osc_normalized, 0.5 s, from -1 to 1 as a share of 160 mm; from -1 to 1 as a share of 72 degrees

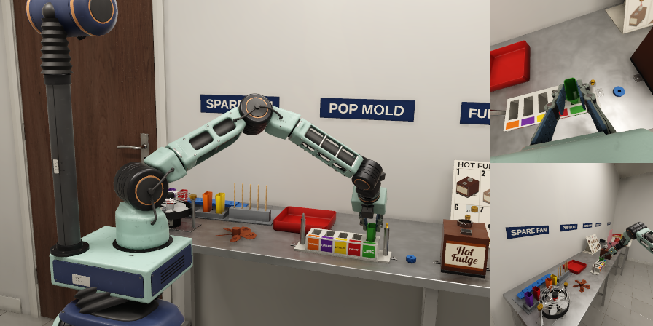R 556 -507 105, 69 -1 -73, -1 -100 0, 27. Base. Camera -984 -654 615, 92 34 -20, 35 -94 0

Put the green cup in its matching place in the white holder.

[0.002, 0.001, -0.013, 0.000, 0.000, 0.000, 0.55, 0.000, 0.000, 0.000]
